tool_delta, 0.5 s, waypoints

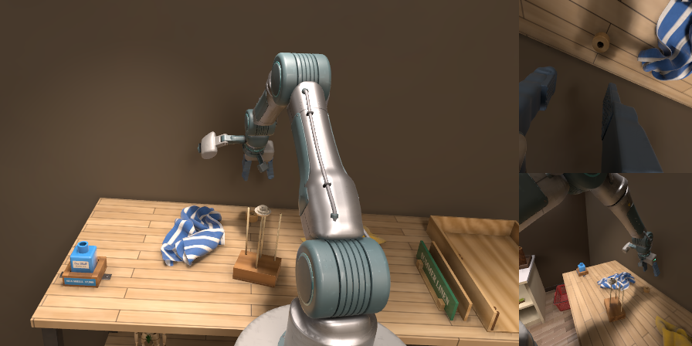R 17 675 1376, -9 89 45, -98 0 -18, 64. Base. Camera 853, 4 44 90, 100 -8 0

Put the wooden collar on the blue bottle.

R553496612 B500500500
